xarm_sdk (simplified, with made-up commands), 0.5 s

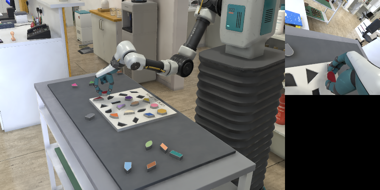R 539 -336 875, 0 0 -100, 61 -79 0, 22, tips 15 29 124, 24 65 125, 7 66 125, -10 42 56, -22 42 51. Base. Camera 1205 755 1426, -58 -71 -41, -77 63 0
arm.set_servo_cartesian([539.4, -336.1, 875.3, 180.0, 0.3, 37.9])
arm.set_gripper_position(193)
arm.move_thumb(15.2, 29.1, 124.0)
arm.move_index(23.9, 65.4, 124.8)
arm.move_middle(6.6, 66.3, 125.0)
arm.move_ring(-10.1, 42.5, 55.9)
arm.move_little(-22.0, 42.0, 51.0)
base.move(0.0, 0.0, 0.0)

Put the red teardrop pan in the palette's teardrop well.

arm.set_servo_cartesian([578.7, -250.1, 872.0, 180.0, -0.1, 59.7])
arm.set_gripper_position(58)
arm.move_thumb(16.2, 40.6, 121.0)
arm.move_index(22.9, 60.4, 123.8)
arm.move_middle(5.5, 59.3, 123.0)
arm.move_ring(-10.2, 42.7, 55.7)
arm.move_little(-21.4, 41.6, 51.2)
base.move(-0.1, -0.1, 0.0)
